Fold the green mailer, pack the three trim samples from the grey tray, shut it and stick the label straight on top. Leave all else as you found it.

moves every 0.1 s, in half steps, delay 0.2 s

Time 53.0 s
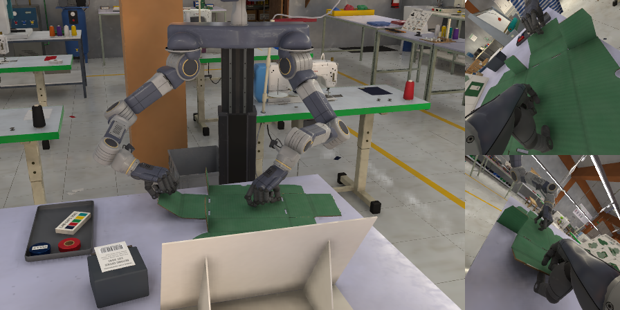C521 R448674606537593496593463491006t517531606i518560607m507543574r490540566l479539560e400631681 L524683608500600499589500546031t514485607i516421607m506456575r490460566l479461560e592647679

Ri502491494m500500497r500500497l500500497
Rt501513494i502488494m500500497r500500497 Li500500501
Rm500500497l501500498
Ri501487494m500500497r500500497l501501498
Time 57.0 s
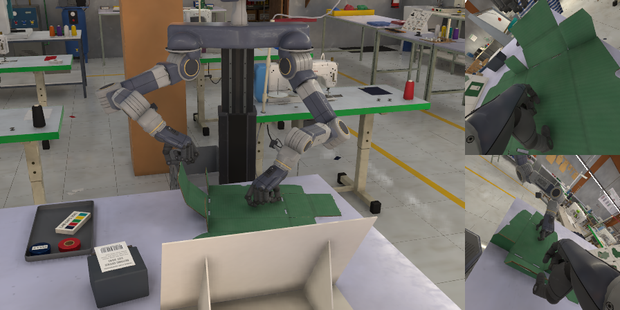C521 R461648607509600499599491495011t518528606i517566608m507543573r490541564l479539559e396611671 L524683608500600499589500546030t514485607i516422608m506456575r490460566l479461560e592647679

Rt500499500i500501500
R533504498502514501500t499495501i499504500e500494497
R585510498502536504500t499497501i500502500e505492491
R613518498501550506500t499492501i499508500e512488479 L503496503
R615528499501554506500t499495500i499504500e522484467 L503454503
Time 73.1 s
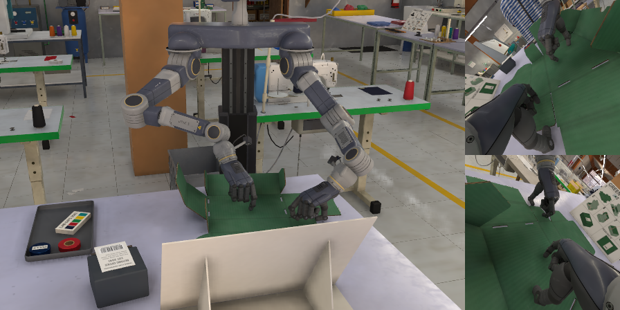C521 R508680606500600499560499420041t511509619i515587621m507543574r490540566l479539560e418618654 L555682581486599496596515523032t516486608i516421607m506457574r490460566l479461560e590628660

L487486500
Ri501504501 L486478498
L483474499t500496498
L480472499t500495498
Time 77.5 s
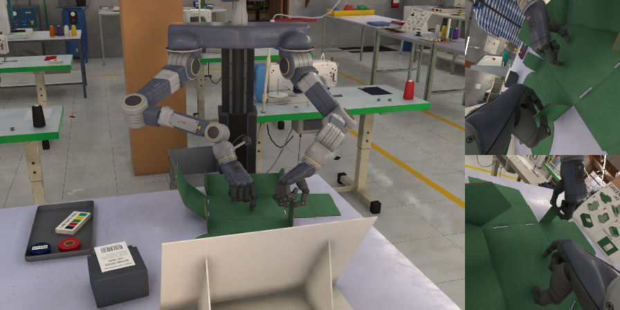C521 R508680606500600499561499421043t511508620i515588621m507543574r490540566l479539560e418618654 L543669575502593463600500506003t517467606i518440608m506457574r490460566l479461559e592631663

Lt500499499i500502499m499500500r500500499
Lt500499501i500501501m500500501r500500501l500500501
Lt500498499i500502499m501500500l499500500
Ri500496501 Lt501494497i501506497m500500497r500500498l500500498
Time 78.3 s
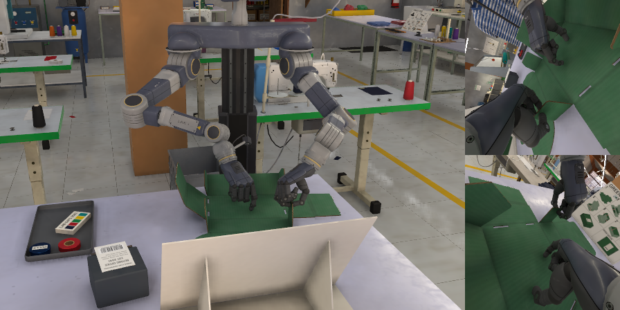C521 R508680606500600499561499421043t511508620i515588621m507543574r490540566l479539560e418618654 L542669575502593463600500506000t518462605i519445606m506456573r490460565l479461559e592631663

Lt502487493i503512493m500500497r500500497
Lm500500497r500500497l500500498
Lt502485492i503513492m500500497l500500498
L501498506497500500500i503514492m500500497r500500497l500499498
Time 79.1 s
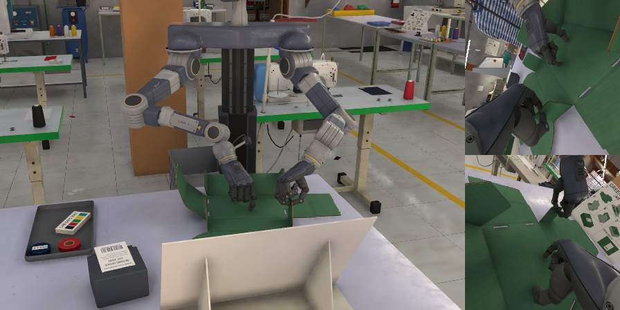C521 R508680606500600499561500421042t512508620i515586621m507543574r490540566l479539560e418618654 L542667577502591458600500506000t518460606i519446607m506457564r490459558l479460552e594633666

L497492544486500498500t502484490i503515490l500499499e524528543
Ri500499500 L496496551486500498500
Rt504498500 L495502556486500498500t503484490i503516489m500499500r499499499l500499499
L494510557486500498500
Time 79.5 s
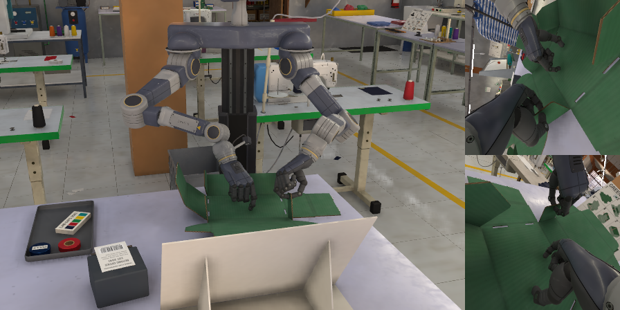C521 R508680606500600499561500421042t512508620i515586621m507543574r490540566l479539560e418618654 L542665584503586450600500506000t517460606i519446608m506456563r490459557l478459551e599639675

Ri500500501 L494518555486502498500
Ri500501501 L495526550486502498500
L495530543486500498500
Rt504500501i499502501 L496532536488500498500
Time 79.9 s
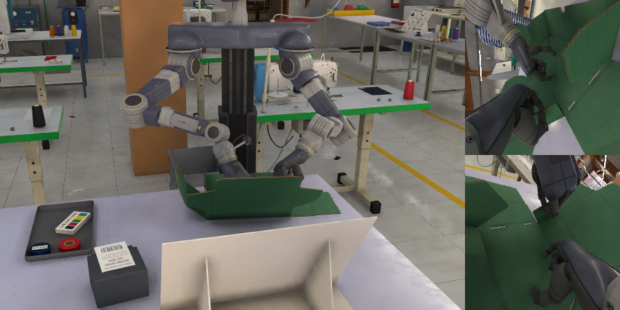C521 R508680606500600499561499421042t512507619i516585621m507543574r490540566l479539560e418618654 L542666595503579439600500506000t517460606i519446608m506455563r490458556l478458551e598649689

L497532529490500500500
Rt504500501 L497528519493502499500
Rt505500500i499502500 L497524510496502499500
Ri499502500
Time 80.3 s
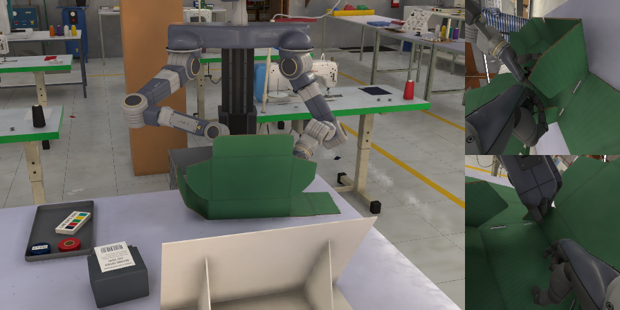C521 R508680606500600499561499421042t511508620i515586621m507543574r490540566l479539560e418618654 L541671601504573432600501506000t516460606i519447608m506454562r490458556l478458551e594656701

Ri499503500
Rt504499501 L498510499
hold
Rt504500501
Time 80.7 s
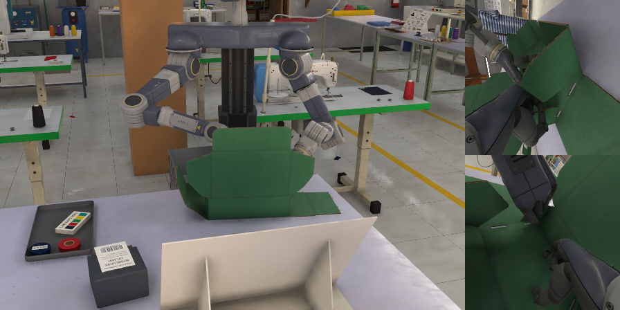C521 R508680606500600499561499421042t512508619i515587621m507543574r490540566l479539560e418618654 L541672602504572431600501506000t516460606i519447609m506454562r490458556l478458551e593657702

Rt505500501 L499508502504498498500
L499504504506496499500
L498506506
L498508506500500500500
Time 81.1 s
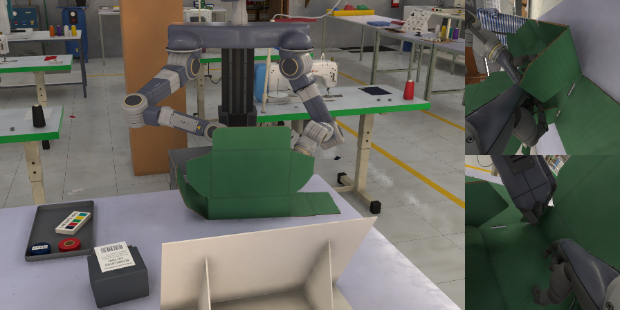C521 R508680606500600500561500421042t512508620i515587621m507543574r490540566l479539560e418618654 L541672602505573432600500508000t516460606i519447609m506454562r490458556l478458551e593657702

Rt504499500i499503500 L496508507
L496508507t505484490i503516487r500499500
Ri499504501
hold
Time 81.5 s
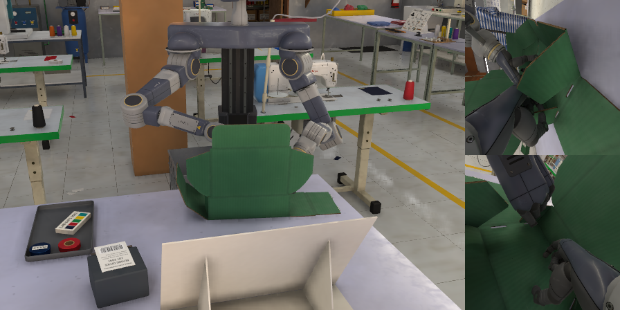C521 R508680606500600500561500421042t512508619i515586621m507543574r490540566l479539560e418618654 L541673603506573432600500508000t517460606i519447609m506454562r490458556l478458551e592658704

Rt502500501 L497504503
hold
R495520503502500501500t503502499i499499495
R491486505500486503500t504504494i500498495e486476498
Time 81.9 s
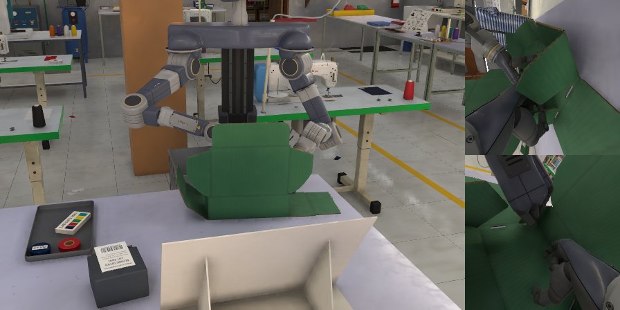C521 R508680606500600499561499421042t512508620i515586621m507543574r490540566l479539560e418618654 L541673603506573432600500508000t517460606i519447609m506455562r490457556l478458551e591658704

R488444511497470503500t504509499i501489500m500500499r500500499l500500499e473442495
R488408514493460502500t502518496i502481498m500500497r500500497l500500497
R486402517492460504500t501518496i502481495l501500497
R476418522492458504500t500497491i500503489m499500502r500500501l500500501
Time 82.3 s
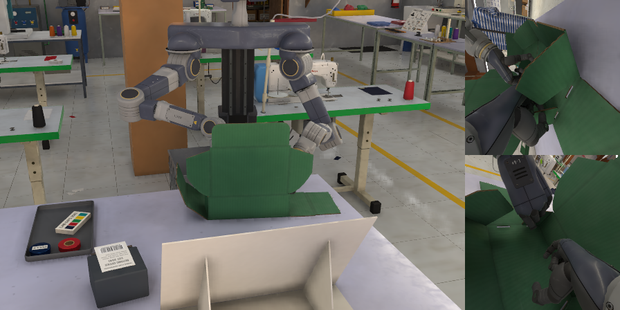C521 R506669608498600497575500434026t516518617i516575618m507543573r490540565l478539559e414608653 L541673603505573432600500508000t517460606i519447609m506454562r490457556l478458551e591658705

R465438526495456503500t501495492i500505492
R450464529492456504500t501495495l500500502
R436484533490454502500t500496498i500498499r500500501e445500551
R430496538490452502500t500501499i500499500
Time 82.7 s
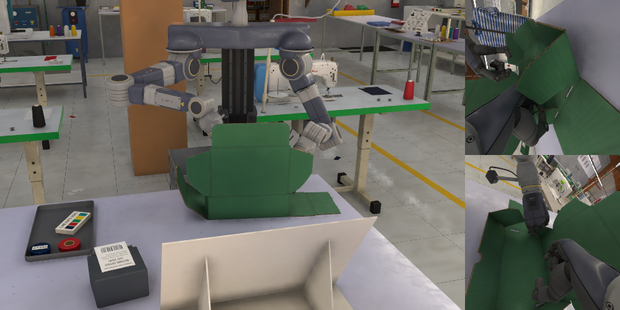C521 R498656612497599490592499461022t517521607i517573608m506543574r490540566l478539559e404600659 L541673603505573432600500508000t517460606i519447609m506454562r490457556l478458551e591658705

R428500536489452504500t500504499i500497499m500500499r500500499
R434504536489452504500t500502500i500498500m501500500r500500501
R443510531490456502500t501504500i501496500r500500501
R463516519496472502500t500504500
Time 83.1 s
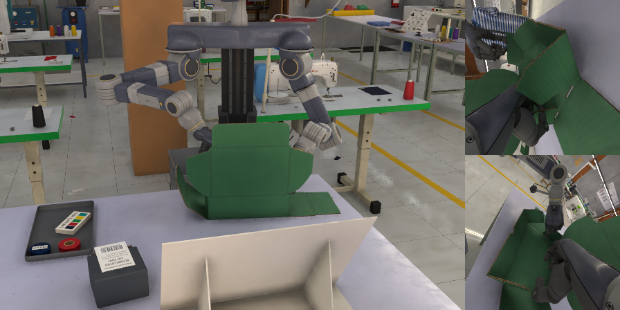C521 R483655620500598481600499496020t516522606i517570607m506543574r490540566l479539560e394604672 L541673603505573432600500508000t517460606i519447609m506454562r490457556l478458551e591658705

R482520509499490502500t500504500i500495500
R493524505t500503500e499506504
R497528503t500502500i500496500r500500499e502506501
R500528500t501503500
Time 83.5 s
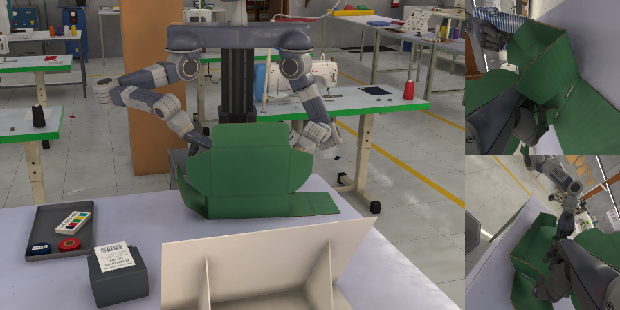C521 R478659622502598479600500508013t517527606i517565607m507543574r490540567l479539560e391608676 L541673603505573432600500508000t517460606i519447609m506454562r490457556l478458551e591658705

R502528501t501507500i501495500 Lt505485491i504516486
R502518501t501503500
Rt500503500i500496500
Rt500502500
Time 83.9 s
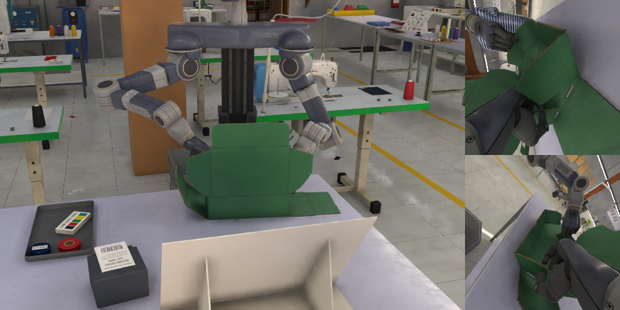C521 R478665622502598479600500508005t518532607i518560608m507543574r490540566l479539560e392611677 L541673603505573432600500508000t517460606i519447608m506454562r490457556l478458551e591658705

Rt500503500
Rt500499500i500499500
Rt500501498i501496498m499500499r500500499l500500499
Rt500500499i500499500m499500500r500500501l501500500
Rt500504499i500497499m500500499r500500499l500500499
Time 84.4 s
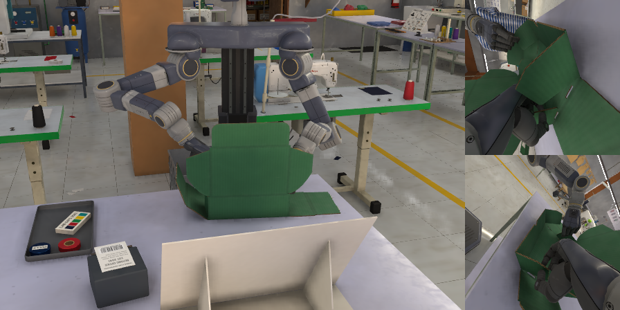C521 R478665622502598479600500508002t518534607i518558608m507543574r490540566l479539560e392611677 L541673603505573432600500508000t517460606i519447608m506454562r490457556l478458551e591658705

Rt500504501i500497501m500500501r500500501l500500501
Ri500496501
R503500503t500498501i500496501
Rt500502498i500498498m500501500r500500499l500500499
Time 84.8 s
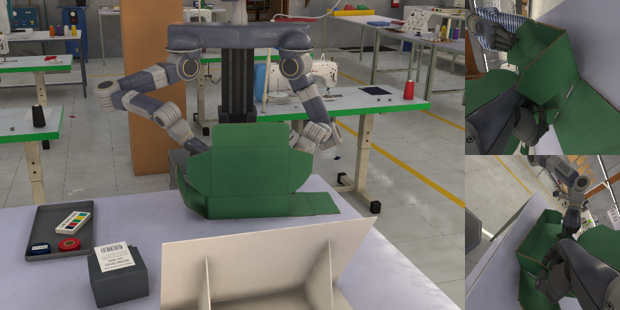C521 R478665622502598479600500508000t518537606i519555607m506543574r490540566l479539559e392611677 L541673603505573432600500508000t517460606i519447608m506454562r490457556l478458551e591658705

R500500503t501509494i502493494m500500497r500500497l500500497
Rt501512493i502492493l501500497
Rt501505497i501496497m500500497r500500497l501501497
Rt500507497i500493497m500500497r500500497
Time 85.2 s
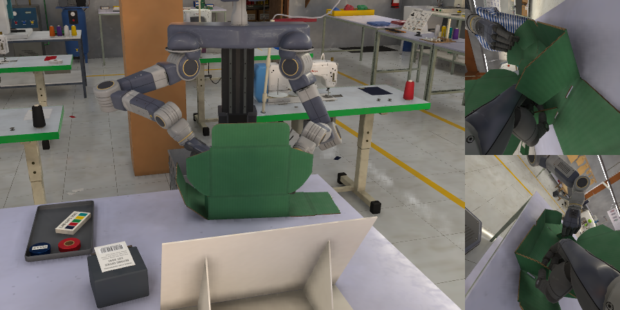C521 R478665622502598479600500508000t518538605i520553607m506543572r490540564l478539558e392611677 L541673603505573432600500508000t517460606i519447608m506454562r490457556l478458551e591658705

Rt500506498i500494498m500500497r500500497l501500498
Ri501494497m500500497r500500497l500500498
Rt501506497m500500497r500500497l500500498
Rt501507496i501493496m500500497l500500498
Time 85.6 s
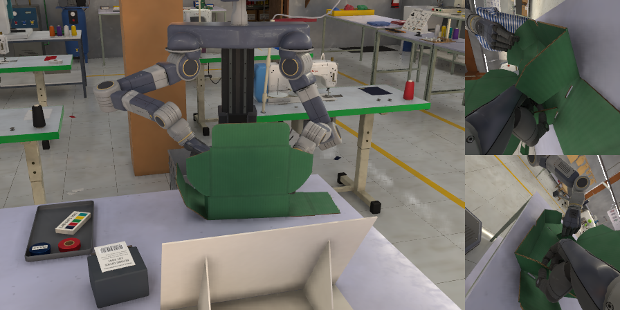C521 R478665622502598479600500508000t518538606i519553607m506543569r490540561l479540555e392611677 L541673603505573432600500508000t517460606i519447608m506454562r490457556l478458551e591658705

R502500494502500501500m500500497r500501498l500501498
R503502484505500504500
R505506473506500508500m500501498r500501498l500501499
R507510464508500509500
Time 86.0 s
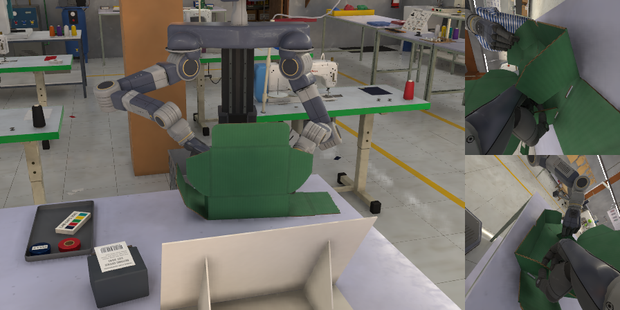C521 R478665620501598480600501508000t518538606i519553607m506544565r490541558l479541552e393610675 L541673603505573432600500508000t517460606i519447608m506454562r490457556l478458551e591658705

R508516460509500508500t501508496r499501499l500501499
R506520461509500508500t502510495i502491495m500501499e536492454
R507522470508502509500t502512494i502489494r500502499
R505522475506502508500t502513493i502488492
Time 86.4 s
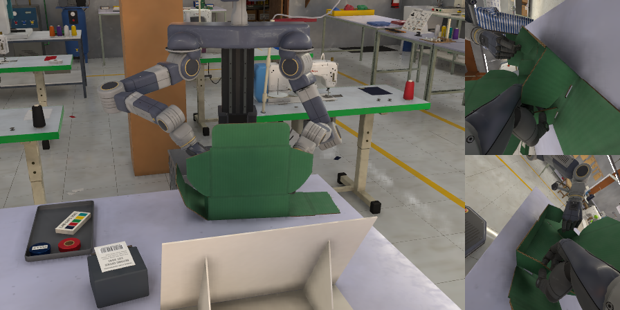C521 R479667613496599487599505509000t517538606i519553607m506545563r490541556l478542551e400609665 L541673603505573432600500508000t518460606i519447608m506454562r490457556l478458551e591658705

R503518484506500505500t503515492i503487491
R502514491t503516490i502485490
R501508496500500503500
hold
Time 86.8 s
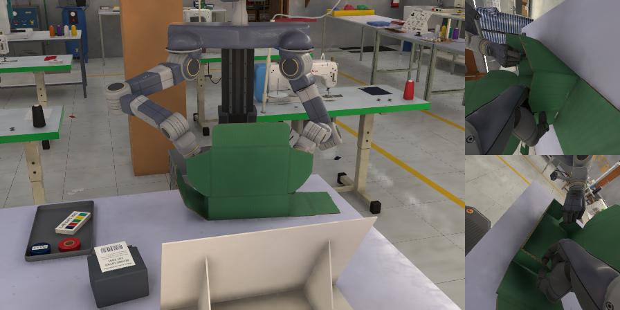C521 R480671609491599492599510509000t517538606i520552607m506545563r490543556l478542551e405609660 L541673603505573432600500508000t518460606i519447608m506454562r490457556l478458551e591658705

hold
L500504503488498498500e489508519
L500502503478496498500
L500500503473494498500
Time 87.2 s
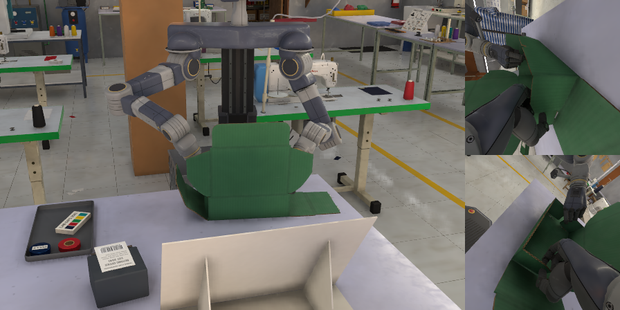C521 R480672608490599493599510509000t517538606i520552607m506545563r490543556l478542551e405609660 L541673603506571430600500509000t518461606i519447608m506454562r490457556l478458551e590659707

L497502503473494498500
L497506503477498496500
Rt503513493i502489493 L500510503480500496500
Rt501504498i500496498 L503514503483500499500
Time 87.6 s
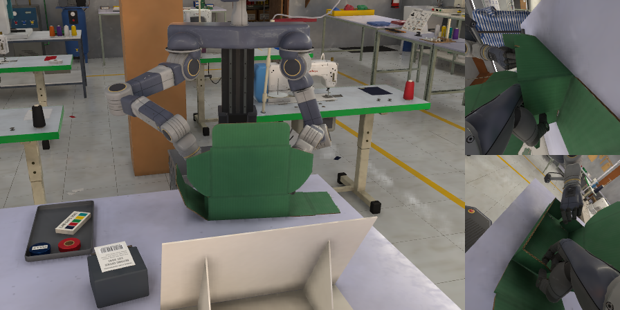C521 R480672608490599493599510509000t517538606i520552607m506545563r490543556l478542551e405609660 L540673603510558419599501512000t518461606i519447608m506455562r490457556l478458551e580663717

Rt500499500i500501500 L502516501484500497500
Rt500498500i500502500 Lt501484489i503515489
R499502502t500497500i500504500 L496518499491502498500
R502500501t500497500
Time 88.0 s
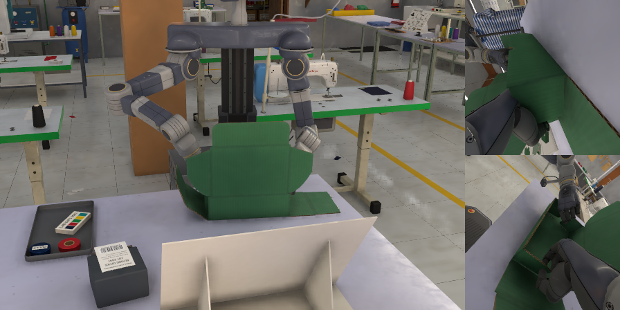C521 R479672608490599492599510509000t517537606i519553607m506545563r490543556l478542551e405609660 L541672604512550414599500513000t518461606i519447608m506455563r490457556l478458551e572665722

Ri500504500m500499502r500499502l500499501
Rt501500500m500498506r500498504l500498503
Rt500498500i499505500m500499507r500499504l500499502
Rt500498500m500498505l501499505
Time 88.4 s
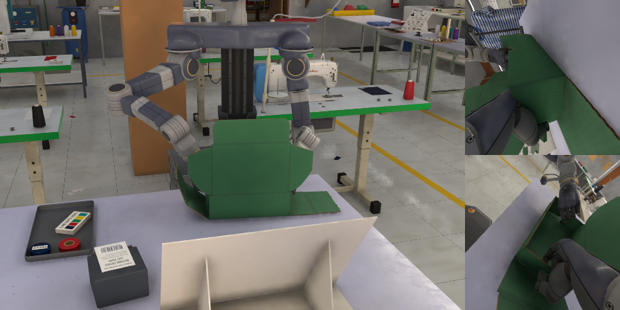C521 R479672608490599492599511509002t517534606i519558607m506544565r490542558l478541552e405609660 L541673604512552415599500514000t518461606i519447608m506455563r490457556l478458551e571665722

R502498501m500499505r500498504l501499504
Rm500499505l500500503
R502492501t500497500i499503500m500500503r500498503l500500502
R502462501m500501502r500500502l500500502
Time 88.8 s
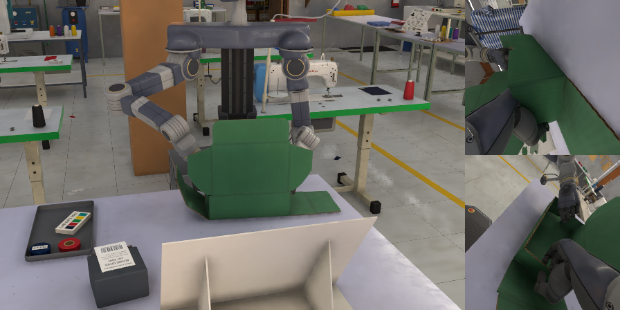C521 R479672608490599492599511509005t517532606i518562607m506542571r490540562l479540557e405609660 L541673604512552416599500514000t518461606i519447608m506455563r490457556l478458551e571665722

R502428501t500496500i499504500l501499502e493462496
R493408496t500496500i499504500r500501501e488448498
R481404492t500496501i499504500r500501501e490452500
R468410489t500496501i500504500e489458504
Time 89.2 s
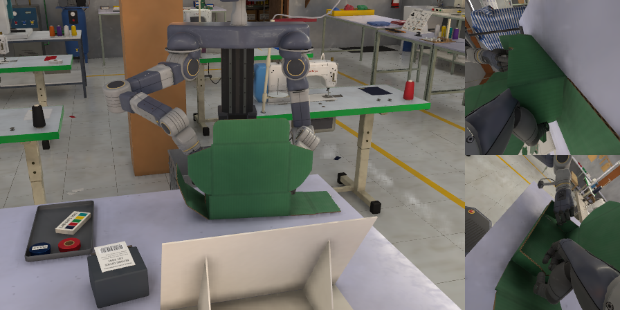C521 R479662608490599492599510509011t517528606i517566607m506543574r490540565l479539559e403602660 L541673604512552416599500514000t518460606i519447608m506455563r490457556l478458551e571665722

R457422485501502498500t500496500i500504500e487470510
R446446486500506487500t499495500i499504500e473498529
R437472492498508475500i499504500e462526546 L495514491
R427494494498510467500t499495500i499505500r500500501e461542553
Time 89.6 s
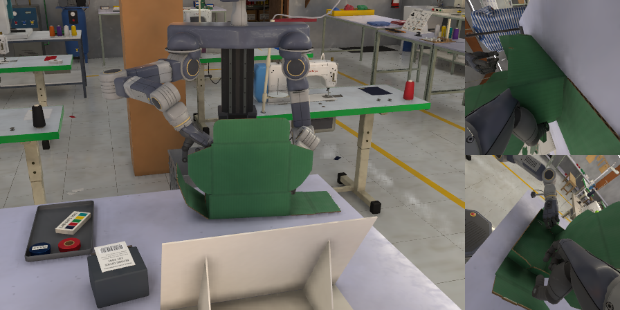C521 R471644605492599492599509507019t517523606i517571608m506543574r491540565l479539559e399596663 L541673604512552416599500514000t518460606i519447608m506455563r490457556l478458551e571665722

R421506492497510466500t500497500
R420508493497510466500t499495502i499505502
R426510495498510467500i499503501
R456506497498506480500
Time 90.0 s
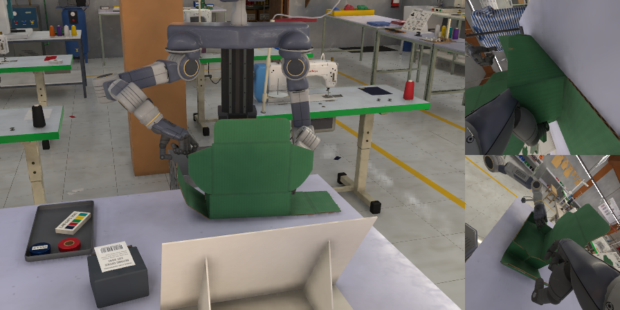C521 R455642603516598490599484500027t516518606i516576608m506543574r491540566l479539560e392607675 L541673604512552415599500514000t518460606i519447608m506455563r490457556l478458551e571665722

R487502500499502494500
Re498492499
hold
hold
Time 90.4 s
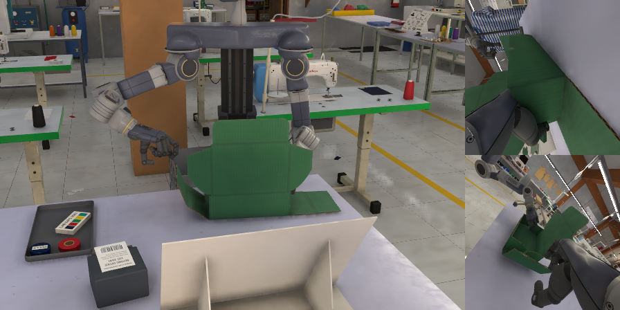C521 R447644602528595488596472497032t515515608i516579609m506543574r491540566l479539560e391611679 L541673604512552415599500514000t518460606i519447608m506455563r490457556l478458551e571665722

hold
hold
R504496501
R506496502
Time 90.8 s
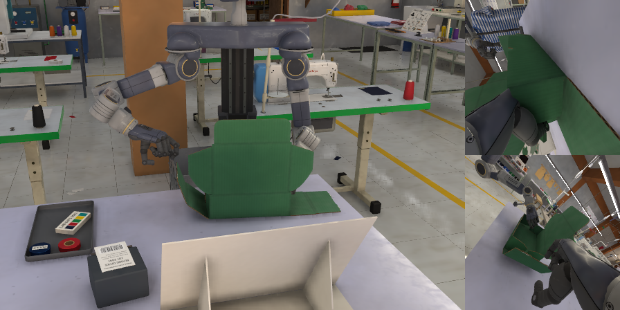C521 R447644602527595488596472497032t515515608i516579609m506543574r491540566l479539560e391611679 L541673604512552415599500514000t518460606i519447608m506455563r490457556l478458551e571665722

hold
R503498503
hold
hold
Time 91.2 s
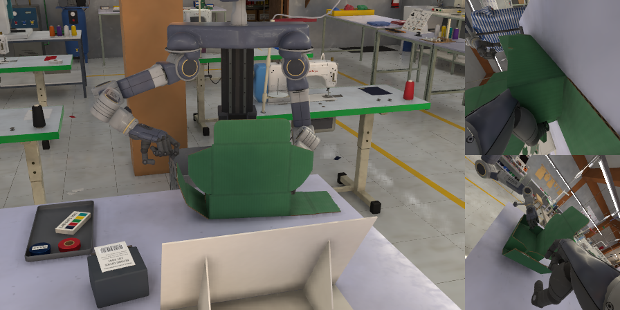C521 R447643602527596488596472497032t515515608i516579609m506543574r491540566l479539560e391611679 L541673604512552415599500514000t518460606i519447608m506455563r490457556l478458551e571665722

Rt501499501i500501502m500500501
Rt502496507i501507509m499501511
Rt504487514i502517515m498510532
Rt499480513i505523511m499539545
Rt498480507i505514506m501559536
Rt498488501i506505502m502543517
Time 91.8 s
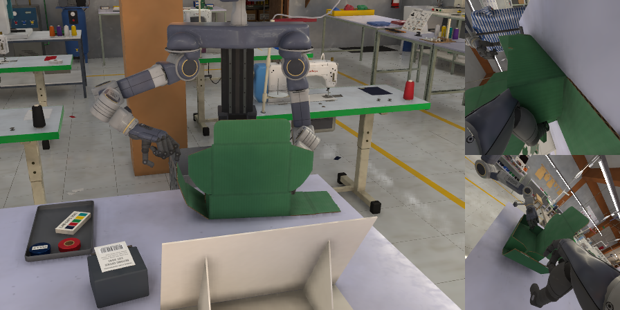C521 R447643602527596488596472497061t518501622i518598624m504555609r491540566l479539560e391611679 L541673604512552415599500514000t518460606i519447608m506455563r490457556l478458551e571665722

Ri504502500m501524501
Rt499497499m500511499
hold
hold
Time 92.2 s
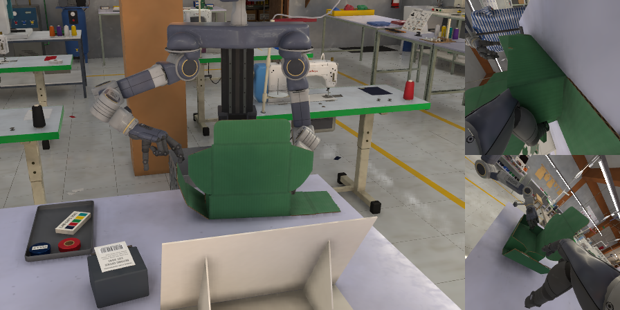C521 R447643602527596488596472497096t515489623i524603625m506605625r491540566l479539560e391611679 L541673604512552415599500514000t518460606i519447608m506455563r490457556l478458551e571665722

hold
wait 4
R493504499t500502501i500501500m500497500
R483508499t500505501i500498500m500495500
R480508496t500508502i500499500m500498500r499500499
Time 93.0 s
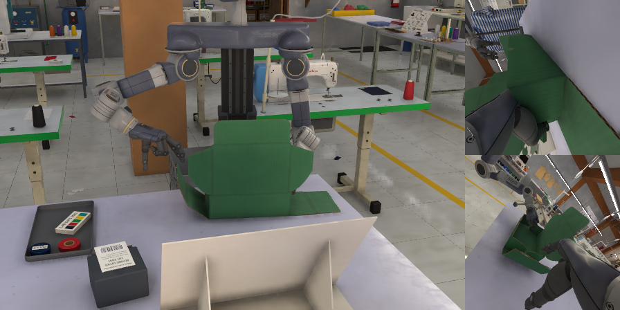C521 R447644602527596488596472497096t515488623i524603625m506606625r491540566l479539560e391611679 L541673604512552415599500514000t518460606i519447608m506455563r490457556l478458551e571665722

R480508496500498500500t500513502i500496501m500497501r499500498l500500498
R483510499t500502500i500498500m500499500r499500500l499500500
R487514497t500506501i500495501m500495500r500500499l500500499
R496532499501500496500t500499500i500498500m500498500r500500501l500500501
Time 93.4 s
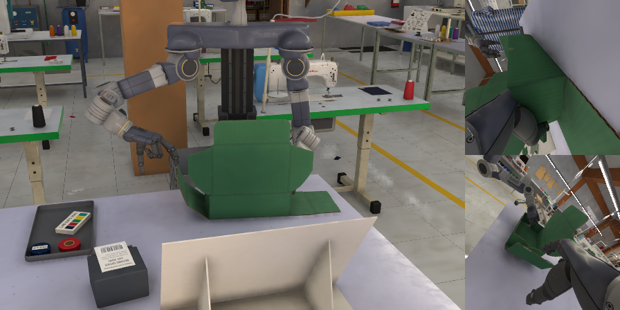C521 R442646601528595489596472497087t515499625i523600626m506602626r490540565l478539559e391612678 L541673604512552415599500514000t518460606i519447608m506455563r490457556l478458551e571665722

R506550499500500490500t500502499i500497499m500495500l501500501e511530499
R514558502500500487500i500498499m500495500e514536502
R523552504499500486500t500502500i500497500e514538502
R545520506499500489500t500503500i500495500m500495500
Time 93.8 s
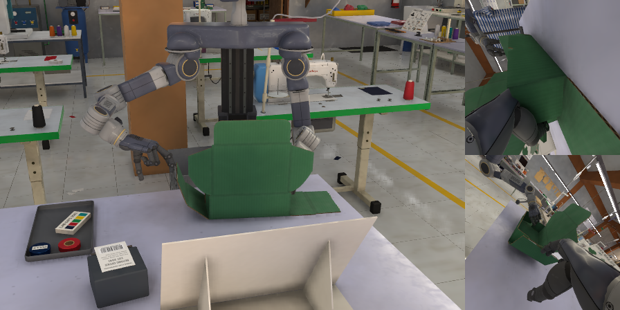C521 R442655600534593489594466497081t515500624i523595625m506596625r490540566l479539560e393618679 L541673604512552415599500514000t518460606i519447608m506455563r490457556l478458551e571665722

R569488508499500492500t500505500i500495500m500495500
R582474511499500492500i500496500m500495500
R585476511499500492500t500503500m500498500e508510496
R588484510498500493500t500513500i500492500m500493499r500500498l500500498e510508491
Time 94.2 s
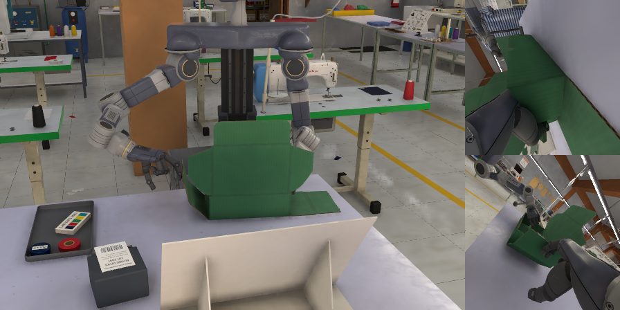C521 R453657602540591489591459498071t515504625i523590625m506591625r490540566l479539560e396623679 L541673604512552415599500514000t518460606i519447608m506455563r490457556l478458551e572665722

R588496510499500494500t501519499i500490500m500490499r500500497e515514489
R588512510499500494500t501527496i499486499m500486498l501500497e520522488
R583524509500498497500t501521496i500487499m500486498r500500497l501501497e526522485
R566528505501494508500t499488501i501503500m501502501r500500502l500500502e523502469
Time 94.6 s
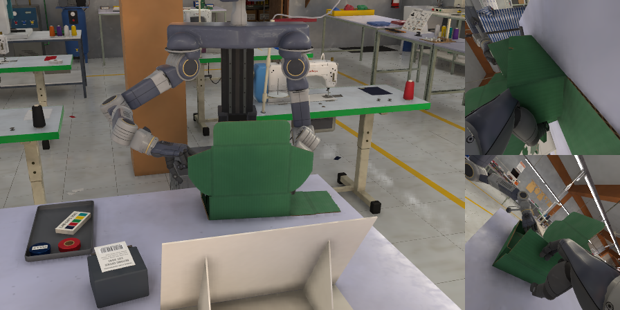C521 R474655604545588488589454498039t516524623i523578625m506579624r490540563l479539557e399626677 L541673604512552415599500514000t518460606i520447608m506455563r490457556l478458551e571665722

R547526503503488518500t499482503m501506502r500500502l500500502
R530524501505484525500t499483502i502513501m500507502l500499502
R520526501507484529500t500496500i501505500m500500501r500500502l500500501
R510524500503490531500i500501500m500498500
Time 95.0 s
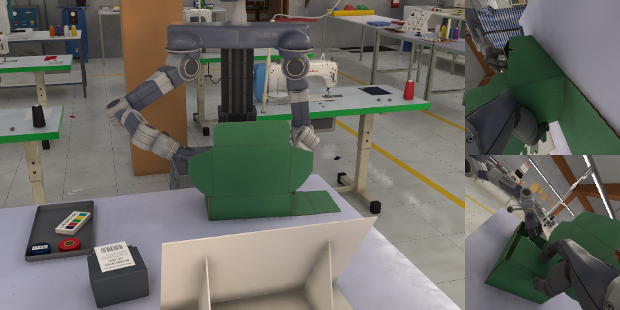C521 R483660605539592493592462503047t515517624i524579625m507579625r490540565l479539558e403623669 L541673604512552416599500514000t518461606i520447608m506455563r490457556l478458551e571665722

R505522504499498533500t500504500i500496500m500496500
R502518507496500533500i499495500m500499500e502456476
R502516504496500533500t500504500i500495500m500501500
R503512503497500532500i500495500
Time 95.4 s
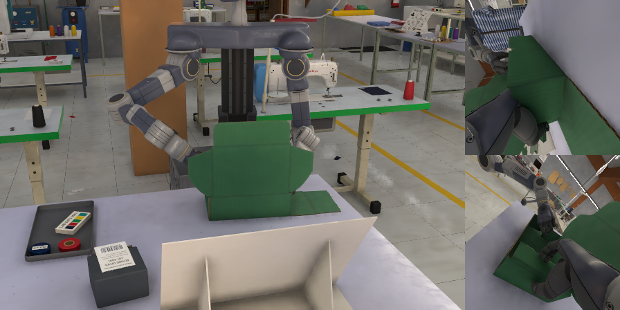C521 R484666605516599496598484508047t515517624i524580625m506578625r490540566l478539559e405615662 L541673604512552416599500515000t518460606i520447608m506455563r490457556l478458551e571665722

R503510503499500530500i500499500m500498500
R503508503498500527500t500506499i499498500m500495499r500501498l501500499
R504508501497500526500t500507499l501500498
R503510503498500524500i500497500m500496499r500500497
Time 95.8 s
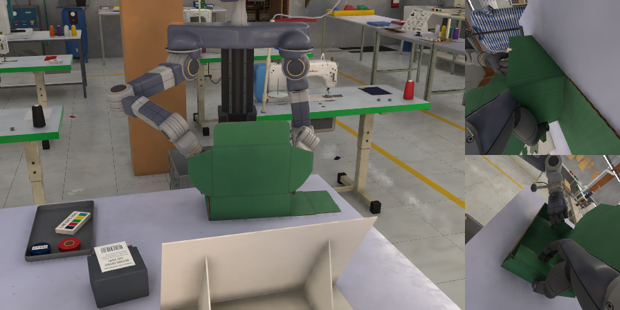C521 R483668605491599494599509508042t515520624i524576625m506577625r490540566l479539559e409607657 L541673604512552416599500515000t518460606i520447608m506455563r490457556l478458551e571665722

R503510503499500520500t501505500i500497500m500496500r500500498e519472480
R503510503499500517500t501506500i500496500m500496500l500500499
R503508500499500517500t501507499i500496500m500496500r500501498l500501499
Rt500509498i500495499m500495499l500501498
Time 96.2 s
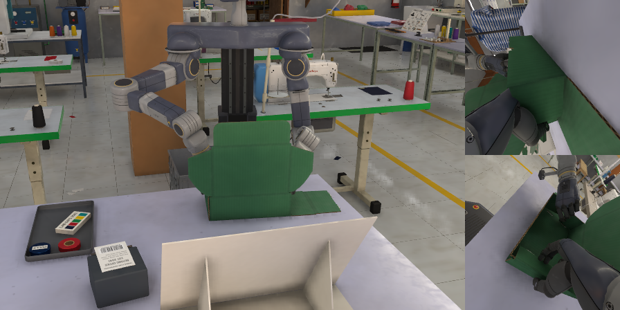C521 R483670605477597493597524508034t515524624i523573625m506573624r490540563l479539557e413601652 L541673604512552416599500515000t518460606i520447608m506455563r490457556l478458551e571666722

Rt500510498i500495499m500495499r500501498
Rt500511498i500495499m500495499r500501498l500500498
R503500503t501511497i500495499m500495499r500500497l500501498
Rt501509498i500497500m500496500r500500497l500501498
